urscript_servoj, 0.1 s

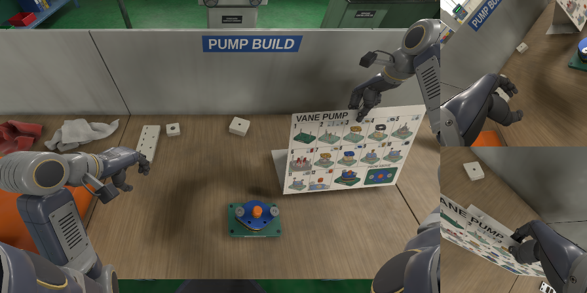R joints 51 78 -56 59 61 -102 -5, 533 -423 280, -47 -3 -88, 88 5 -47, 0, tips 16 45 122, 24 56 125, 7 57 123, -10 43 56, -22 42 51. L joints 59 16 -38 135 38 -112 -19, 354 224 234, 0 0 -100, -90 43 0, 39, tips 15 -20 124, 24 -74 126, 6 -73 126, -10 -40 66, -21 -39 60. Torso joints 653. Base. Head 0 53. Camera 108 -2 706, 60 0 -80, 0 -100 0
servoj([0.8896, 1.3661, -0.9852, 1.0268, 1.0665, -1.7776, -0.0789]) # right
rq_move(255) # right
set_thumb([0.016, 0.045, 0.122]) # right
set_index([0.024, 0.056, 0.125]) # right
set_middle([0.007, 0.057, 0.123]) # right
set_ring([-0.010, 0.043, 0.056]) # right
set_little([-0.022, 0.042, 0.051]) # right
servoj([1.0327, 0.2752, -0.6626, 2.3538, 0.6677, -1.9574, -0.3316]) # left
rq_move(152) # left
set_thumb([0.015, -0.020, 0.124]) # left
set_index([0.024, -0.074, 0.126]) # left
set_middle([0.006, -0.073, 0.126]) # left
set_ring([-0.010, -0.040, 0.066]) # left
set_little([-0.021, -0.039, 0.060]) # left
set_torso([0.653])
set_base([0.000, 0.000, 0.0000])
set_head([-0.0006, 0.9258])

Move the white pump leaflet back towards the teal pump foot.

servoj([0.8392, 1.3447, -0.9816, 1.1045, 1.0573, -1.8142, 0.0221]) # right
set_thumb([0.023, 0.085, 0.093]) # right
set_index([0.018, 0.030, 0.110]) # right
set_middle([0.005, 0.037, 0.111]) # right
set_little([-0.021, 0.041, 0.052]) # right
servoj([1.0336, 0.2749, -0.6623, 2.3538, 0.6685, -1.9572, -0.3329]) # left
